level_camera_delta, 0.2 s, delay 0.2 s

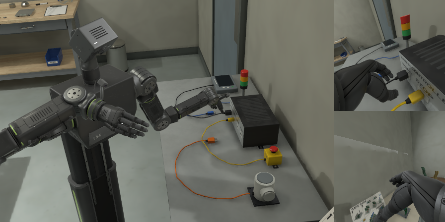R -109 600 878, 84 54 7, 32 -40 -86, 81, tips 13 -10 103, 18 89 104, 3 90 105, -11 90 102, -24 88 86. L 233 1122 1735, 41 91 5, 11 0 -99, 30, tips 12 -18 104, 20 -61 106, 5 -61 106, -8 -34 55, -18 -33 50. Base. Camera 1224, -3 54 84, 100 6 0

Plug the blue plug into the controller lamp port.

R499500501500500500500 L439524582500491499499t500500500i500500500m500500500r500500500l500500500 B500500500
